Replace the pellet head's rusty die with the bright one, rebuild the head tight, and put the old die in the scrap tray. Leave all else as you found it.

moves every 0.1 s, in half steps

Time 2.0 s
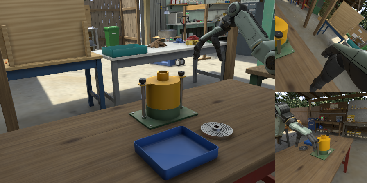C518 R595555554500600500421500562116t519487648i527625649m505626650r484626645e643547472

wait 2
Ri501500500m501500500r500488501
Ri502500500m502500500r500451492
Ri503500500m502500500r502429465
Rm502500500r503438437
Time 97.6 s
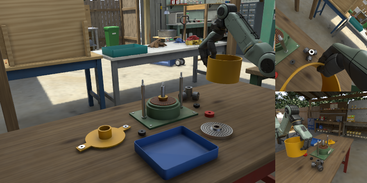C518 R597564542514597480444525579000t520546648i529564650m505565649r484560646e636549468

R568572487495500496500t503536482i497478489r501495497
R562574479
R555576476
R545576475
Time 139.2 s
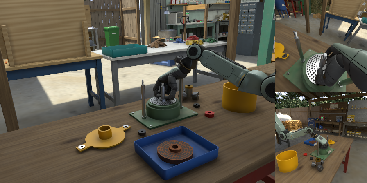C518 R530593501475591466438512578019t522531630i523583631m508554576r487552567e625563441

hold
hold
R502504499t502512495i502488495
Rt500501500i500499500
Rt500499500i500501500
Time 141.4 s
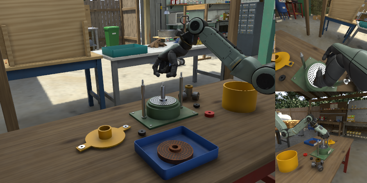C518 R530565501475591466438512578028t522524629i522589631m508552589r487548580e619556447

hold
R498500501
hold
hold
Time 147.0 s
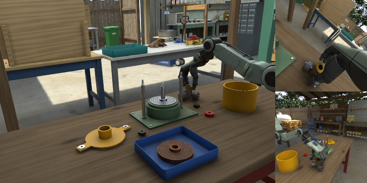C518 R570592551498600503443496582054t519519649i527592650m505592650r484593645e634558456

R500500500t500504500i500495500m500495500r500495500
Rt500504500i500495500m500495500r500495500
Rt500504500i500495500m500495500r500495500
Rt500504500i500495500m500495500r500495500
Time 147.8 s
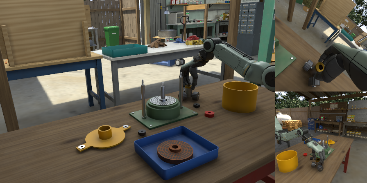C518 R570592552498600503443496582039t519524649i527582650m505582650r484581645e634558456

Rt501509499i500497499m500501500
R500496500t501512498i500495499m500500499
R500490500t501508499i500496499
R497482499i500494499m500497499r499499500
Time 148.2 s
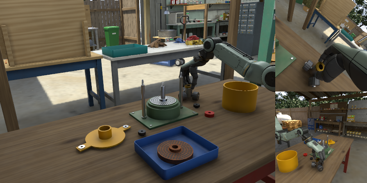C518 R570591552498600503443496582038t520526648i527583650m505583650r484578645e633558456

R493476499
R482468496
R469460494
R455450489t500509499
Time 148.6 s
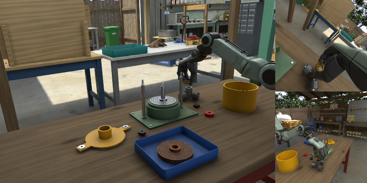C518 R566584551498600503443496582038t520526649i528582650m505582650r483577645e631556457

R442440482t501510498i500493498
R434436473t501511498
R430438466
R430444457m500497499
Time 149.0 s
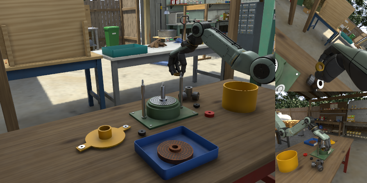C518 R551571545498600503443496582037t520526648i528582650m505582650r483577645e621550459

R433450450
R436456439498498501500
R442464429
R449478421
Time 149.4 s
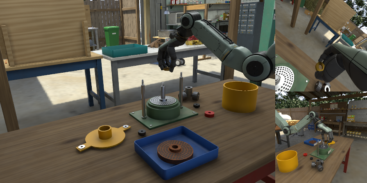C518 R537561532498600503442496581037t520526648i528582650m505582650r483577645e612547455

R456490413
R467502408
R480512411
R489516424
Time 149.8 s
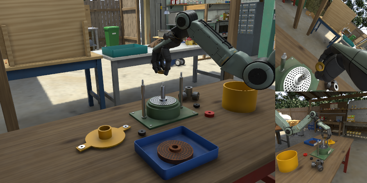C518 R530561514497600503442496581037t520526648i528582650m505582650r483577645e609552444

R496518440499500498500
R499516462
R502510478
R501504490
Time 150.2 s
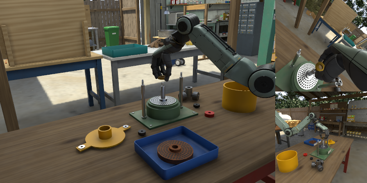C518 R529565502498600503442496582037t520526648i528582650m505582650r483577645e611556438

R501500497
hold
hold
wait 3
R500504500
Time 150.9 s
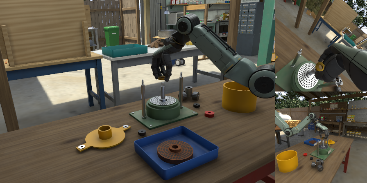C518 R529565502498600503442497581037t520526648i528582650m505582650r483577645e611556438

R499510498
R501516497
R502522499
R500526500
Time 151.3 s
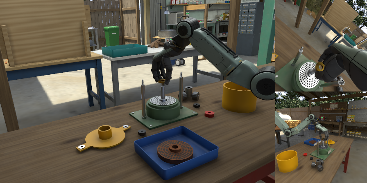C518 R529568501498600503442497581037t520526648i528582650m505582650r483577645e612557437

R500526500
R500526500
R500526500
R500530500
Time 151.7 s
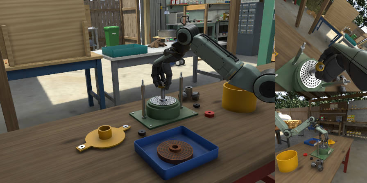C518 R529575502498600502442497581037t520526648i528582650m505582650r483577645e614559436

R500534500
R502538499
R500540500
R500538500
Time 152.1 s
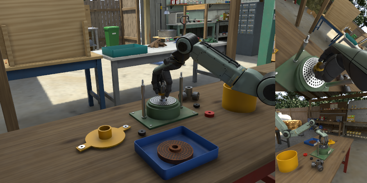C518 R529584502498600502442497581037t520526648i528582650m505582650r483577645e616561434

R500530500
R500520500
R502512499
hold
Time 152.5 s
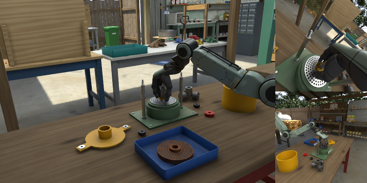C518 R529588502498600503442497581037t520526648i528582650m505582649r483577645e618562433

hold
R500502500
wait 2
Rt501508499i499495499
R500502500t500503500i500498500m500499500
Rt500499500i500501500m500501500
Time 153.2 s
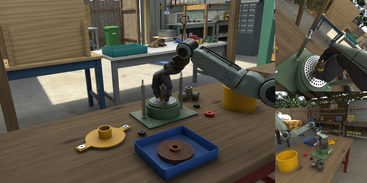C518 R529588502498600503442497581037t520526649i528582650m505582649r483577645e618562433

Rr500501500
Rt500499500i500501500m500501500r500502500
R500502500i500501500m500501500
Rt500497500i500503500m500503500r500504500
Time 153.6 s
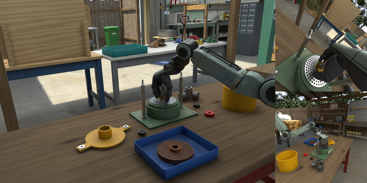C518 R529588502498600502442497581041t519524649i528584650m505584650r483579645e618562433

R500496500t500494500i500508500m500508500r500509500
R500488500i500508500m500508500r500512500
R500480500t500497500r500511500
R500464500
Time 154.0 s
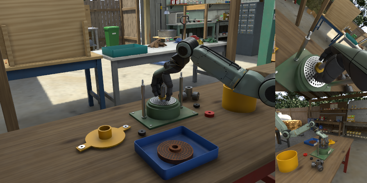C518 R529587501498600503442497581053t519519649i528591650m505591650r483588645e617562433

R500450500i499501500
R500442500
R500440500
R500440500
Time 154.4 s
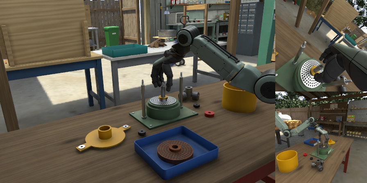C518 R529576501498600503442497581055t519519649i527592650m505592650r483593645e614559436

R500442500
R506448503
R516450507499500498500
R536448514496500497500
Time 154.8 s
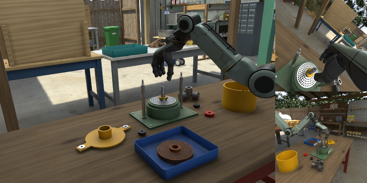C518 R531562502498600503442497581055t519519649i527593650m505592650r483593645e611555439

R556448522494500497500
R575458531493500495500
R586472534493500495500
R591488536492500493500
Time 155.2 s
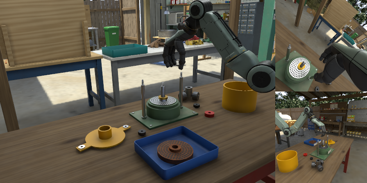C518 R546552508501600498442502581055t519519649i527593650m505592650r483593645e614554446

R594502537492500493500
R592512538492500493500
R592520538492500493500
R591526536492500493500
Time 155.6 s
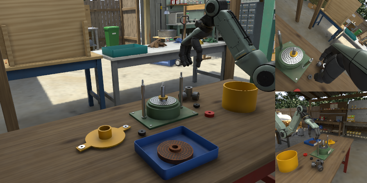C518 R565554515505600492442509581055t519519649i527593650m505592650r483593645e624556452

R589530535492500493500
R586536534492500493500
R586540534492502493500
R585542533492502493500
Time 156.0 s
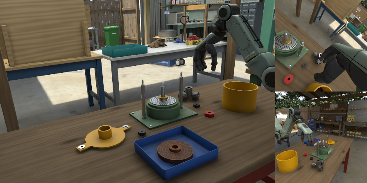C518 R587562523510598485443518580055t519519649i527593650m505592650r483593645e634558455

R582544532493500492500
R579546531494498494500
R577546530495500496500
R565542526495500496500
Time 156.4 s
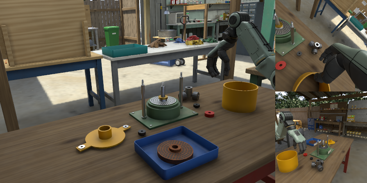C518 R603571530513597481443524579055t519519649i527593650m505592650r483593645e644561456

R550536520
R533524514499500498500
R519512505
R508506502
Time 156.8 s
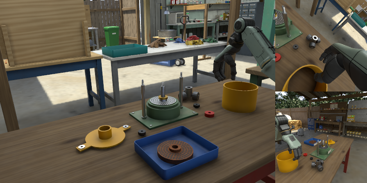C518 R614578533515596478444526578055t519519649i527593650m505592650r483593645e648562456

hold
hold
hold
hold
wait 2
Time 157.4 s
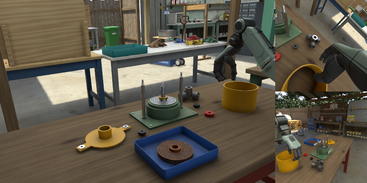C518 R614579534515596478444526579055t519519649i527593650m505592650r483593645e648562456

R502508499t500504500i500497500m501497500r501497500
R502520499t500506500i500495500m501495500r501495500
R502538499
R502554499t500505500i500495500m500495500r500495500
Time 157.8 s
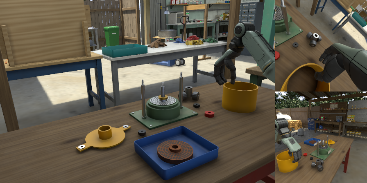C518 R614585533515596478444527578045t519524649i527588650m506588650r484588645e649563454

R502560499t500504500i500495500m500496500r500495500
R502556499t500504500i500495500m500496500
R500542500t500504500i500495500m500496500r500495500
R500526500t500504500i500495500m500496500r500495500
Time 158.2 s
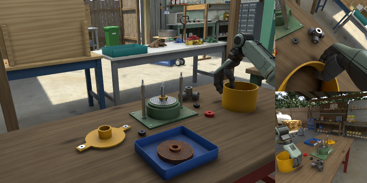C518 R615596533515596478444527578035t519529649i527582650m506583650r484582645e650566450

R500510500t500504500i500495500m500496500
R500502500t500505500i500495500m500496500r500495500
Rt500505500i500495500m500496500r500495500
Rt500505500i500495500m500496500
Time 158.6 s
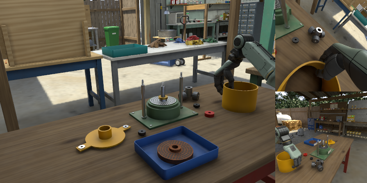C518 R615597533515596478444526579025t520533649i527576650m506578650r484577645e650567449

Rt500505500i500495500m500496500r500495500
R500500500499500498500t500505500i500495500m500496500r500495500
Rt500505500i500495500m500496500
Rt500505500i500495500m500496500r500495500
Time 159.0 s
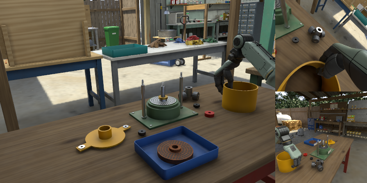C518 R615597533516596478444527578013t520540649i527570650m506573650r484571645e650566449

Rt500505500i500495500m500495500r500495500
Rt500505500i500494500m500495500r500495500
Rt500505500i500499500m500495500r500495500
Rt500505500i500500499m500495500r500495500
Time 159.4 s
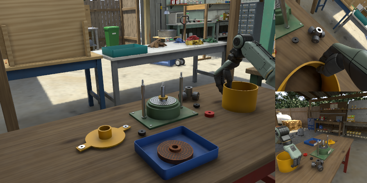C518 R614597534516596478444527578004t520545649i527567651m506568650r484566645e650566449

Rt500501500m500495500
Rt500507497i500493498m500499499r500496500
Rt502522491i500484495m500495497
Rt504535483i499477491m500491494
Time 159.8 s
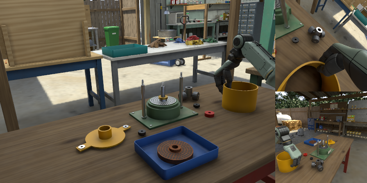C518 R615597533516596478444527578000t520547648i528566650m505566650r484561645e650566449

Rt504533484i499479491
R499496498t504535483i499478490m501490495
R500492500
R500486500t504537481i498476489
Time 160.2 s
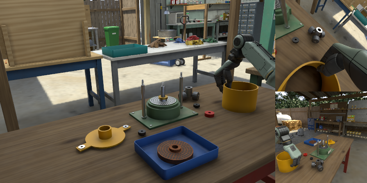C518 R615597533516596478444527579000t519548648i522566650m505566649r484560645e650567449

R498476501
R493466504
R485456506
R471440509
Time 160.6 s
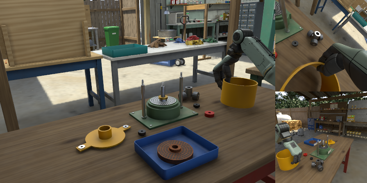C518 R612589534515597479444526579000t521548648i528565650m506566649r484560645e649565451

R459426514
R450418517
R442418514
R436418513
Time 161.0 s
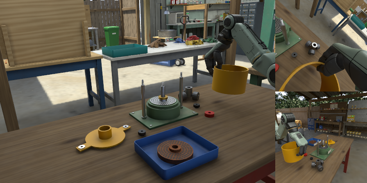C518 R602574537515597479444526579000t522548648i528565650m506566649r484560645e641557461

R431418511496500497500
R430422510
R428424506
R426428503
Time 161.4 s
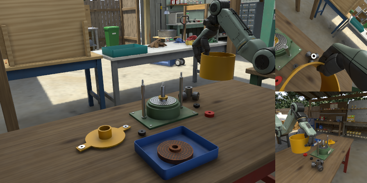C518 R584556540516596479444527578000t522548648i528565650m506566649r484560645e630545469

R422430500t502537481m500489494
R419434495
R415438492
R413444487
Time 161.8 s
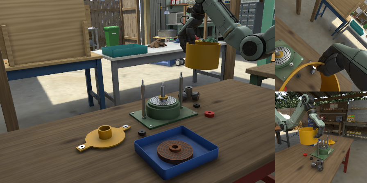C518 R568544539516596478444527578000t522548648i528565650m505566649r484560645e618532473

R411448481
R410458475
R408466471
R407478465
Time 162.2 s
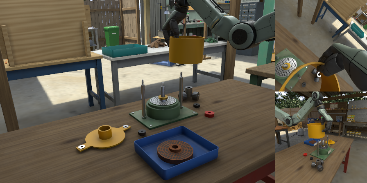C518 R545535533516596478444527578000t521548648i528565650m505566649r484560645e605521472

R409490460497500499500
R413508455t501537482
R418524452
R431544451
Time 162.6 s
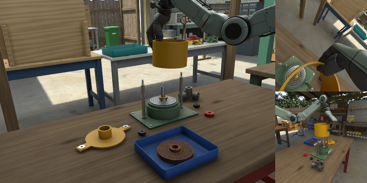C518 R525539523516596478444527578000t521548648i528566650m505566649r484560645e595515465

R446560457
R465568471
R485564485
R497558495
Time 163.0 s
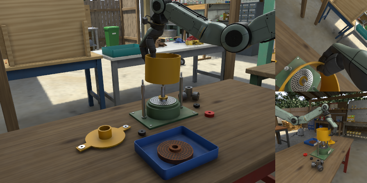C518 R518554518516596478444527578000t521548648i528566650m505566649r484560645e593520459

R502550499
R502546499
R502546499
R502548499
